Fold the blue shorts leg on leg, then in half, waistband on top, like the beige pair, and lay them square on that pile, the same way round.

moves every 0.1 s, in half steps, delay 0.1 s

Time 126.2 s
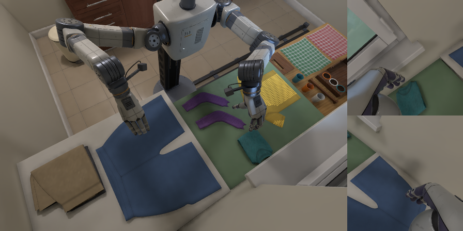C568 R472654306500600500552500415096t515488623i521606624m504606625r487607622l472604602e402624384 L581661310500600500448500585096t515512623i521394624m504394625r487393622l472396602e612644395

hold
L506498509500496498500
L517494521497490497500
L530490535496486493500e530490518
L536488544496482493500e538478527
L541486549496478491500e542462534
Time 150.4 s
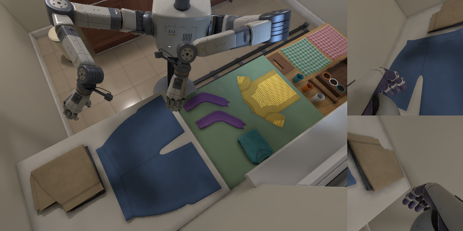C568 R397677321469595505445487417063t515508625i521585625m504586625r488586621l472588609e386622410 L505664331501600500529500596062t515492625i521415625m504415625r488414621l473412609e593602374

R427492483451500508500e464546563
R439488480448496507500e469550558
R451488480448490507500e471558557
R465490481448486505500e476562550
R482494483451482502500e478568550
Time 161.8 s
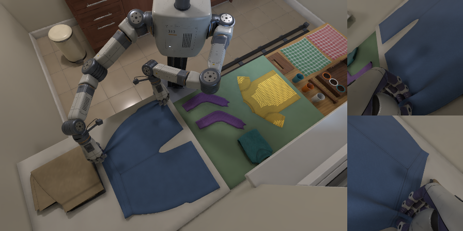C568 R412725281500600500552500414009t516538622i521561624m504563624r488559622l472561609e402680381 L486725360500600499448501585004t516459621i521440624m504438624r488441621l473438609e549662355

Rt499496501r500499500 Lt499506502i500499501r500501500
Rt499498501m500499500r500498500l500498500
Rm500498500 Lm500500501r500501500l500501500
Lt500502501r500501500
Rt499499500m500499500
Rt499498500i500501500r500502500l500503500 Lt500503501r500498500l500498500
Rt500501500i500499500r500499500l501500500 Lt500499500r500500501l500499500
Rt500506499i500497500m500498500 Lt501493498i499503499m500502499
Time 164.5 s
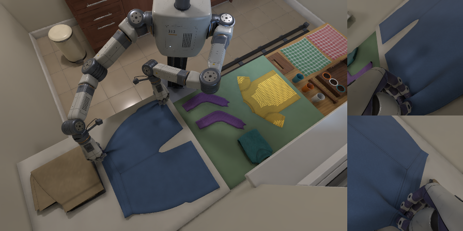C568 R412725281500600500552499414001t518542623i523558626m504558625r488553622l472554609e402680381 L486725360500600499448501585000t517455621i522441625m504443624r488446622l472444609e549662355

R498506500 L498502500
R498500500r500499500 L498496500e506508499
R500492500 L498488498e506506499
R500484500m501492496 L498480498e504502499
R502476500t500525487l500499500 L500472498e500492500
R500472500 L500468500r500501500e503482497
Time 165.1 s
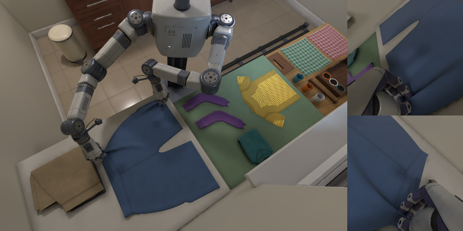C568 R412722281500600500552500414001t519542623i523558626m504558625r488552622l472554609e402679381 L486722360500600500448500586000t517455621i522441625m504444624r488446622l472444609e550663355

R502472500 L500464500
R500472500 L500462498
R502472500 L500462498e502472498
R500476500e498488498 L500468498e500472500
R502484500 L500476500e498480500
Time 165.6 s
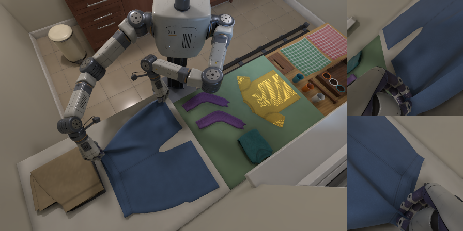C568 R412716281500600500552500414001t519542623i523559626m504558625r488552622l472553609e401677381 L486713360500600500448500586000t517455621i522441625m504444624r488447622l472444609e550657354

R500490500 Le498486500
hold
hold
hold
hold
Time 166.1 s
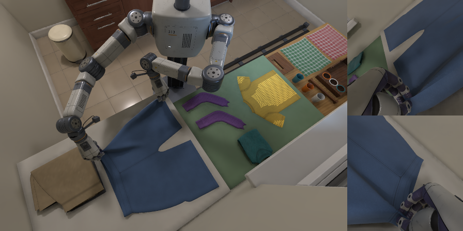C568 R412715281500600500552500414001t519542623i523559626m504558625r488552622l472553609e401676381 L486712360500600500448500586000t517455621i522441625m504444624r488447622l472444609e550655354

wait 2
B496506493
B488518480
B479532464
B473540455
B472540455
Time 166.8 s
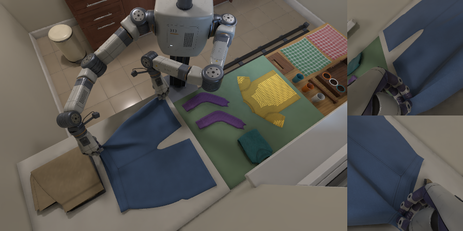C568 R409716290500600501547500412001t519542623i523559626m504558625r488552622l472553609e404676391 L487712365501600500453500588000t517455621i522441625m504444624r488447622l472444609e551655357

B476532463
B485518477
hold
hold
Lt502479490
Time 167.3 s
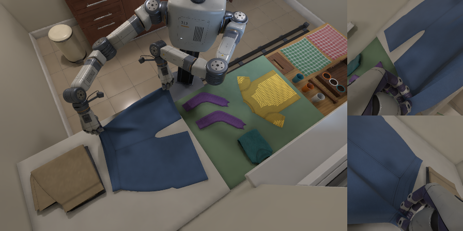C568 R407714313500600500537500407001t519542623i523559626m504558625r488552622l472553609e411676413 L492712379500600500463500593000t517455621i522441625m504444624r488447622l472444609e554655363

hold
hold
Lt502479489i498518493l500501500
Lm500506498
hold
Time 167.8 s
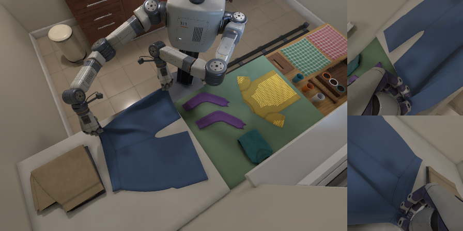C568 R407715312500600500538500407001t519542623i523559626m504558625r488552622l472553609e411676412 L492712378500600500462500593000t517454622i523440625m504444624r488447622l472444609e554655363

L500500500i497518493
Lm501506497r500501500l500501500
Lt502478489
hold
hold
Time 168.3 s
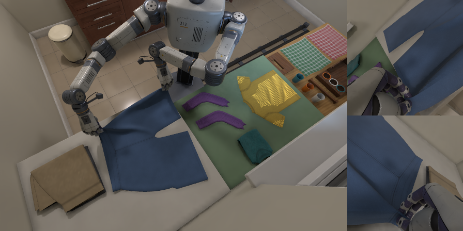C568 R407715312500600500538500407001t519542623i523559626m504558625r488552622l472553609e411676412 L492712378500600500462500593000t517454622i522440626m504445624r488448622l472446609e554655363

Li498519493
B500500499
B495506490
Lm501507497r500501500 B485516474
Li499520492 B475527457
B471532448
B472528453
